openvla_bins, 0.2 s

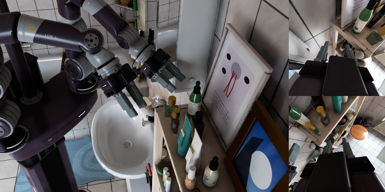R -21 35 782, 53 82 22, -55 53 -65, 36. L 108 -45 927, 73 68 0, -57 61 -55, 52. Camera 2066, 0 -75 -66

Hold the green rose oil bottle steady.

161 98 125 113 145 107 98 133 131 107 104 157 125 141
